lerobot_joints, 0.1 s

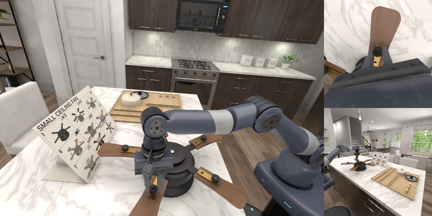R joints 7 66 19 10 95 -86, 719 -41 153, 1 17 -99, 98 -18 -2, 26. Torso joints 560. Base. Camera 835 265 614, -33 -82 -47, -94 34 7
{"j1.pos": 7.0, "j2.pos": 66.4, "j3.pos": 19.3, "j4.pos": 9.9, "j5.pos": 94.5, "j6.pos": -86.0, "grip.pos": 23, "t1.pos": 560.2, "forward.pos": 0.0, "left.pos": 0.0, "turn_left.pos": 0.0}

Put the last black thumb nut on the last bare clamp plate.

{"j1.pos": 7.0, "j2.pos": 66.5, "j3.pos": 19.7, "j4.pos": 9.9, "j5.pos": 94.1, "j6.pos": -86.1, "grip.pos": 14, "t1.pos": 560.2, "forward.pos": 0.1, "left.pos": 0.2, "turn_left.pos": 0.0}
